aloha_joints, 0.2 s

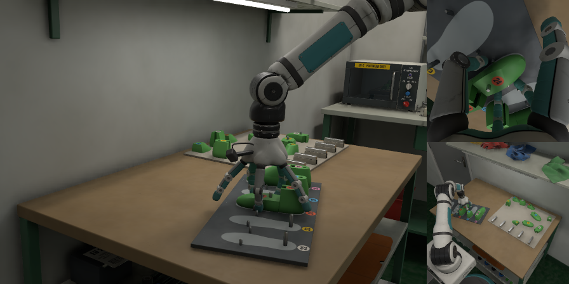R joints -43 59 70 1 51 115, 543 452 28, -1 1 -100, 29 -96 -1, 69, tips 0 -42 147, 100 -32 139, 25 35 147, -25 34 147, -102 -33 138. Torso joints 743. Base. Camera 135 1314 385, 52 -82 -23, -84 -54 3
[-0.746, 1.031, 1.229, 0.017, 0.884, 2.015, 0.44, 0.000, -0.042, 0.147, 0.100, -0.032, 0.139, 0.025, 0.035, 0.147, -0.025, 0.034, 0.147, -0.102, -0.033, 0.138, 0.743, 0.000, 0.000, 0.000]

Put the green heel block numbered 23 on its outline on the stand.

[-0.746, 1.019, 1.237, 0.016, 0.887, 2.014, 0.44, 0.000, -0.043, 0.147, 0.109, -0.035, 0.133, 0.026, 0.036, 0.147, -0.026, 0.035, 0.147, -0.112, -0.036, 0.131, 0.743, 0.000, 0.000, 0.000]
